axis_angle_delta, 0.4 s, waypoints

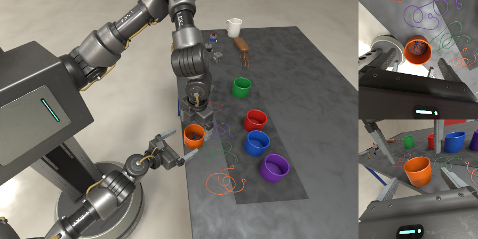R 430 344 57, 13 96 -25, 99 -14 0, 110. L 438 402 93, 0 0 -100, 99 -14 0, 110. Camera 685 32 679, -42 48 -77, 76 65 -1

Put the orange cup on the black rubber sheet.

right position: -1.1 -7.4 2.8; rotation: 0.30 0.14 0.94 0.2
left position: 0.0 0.0 -4.0; rotation: 0.39 0.92 0.00 0.5
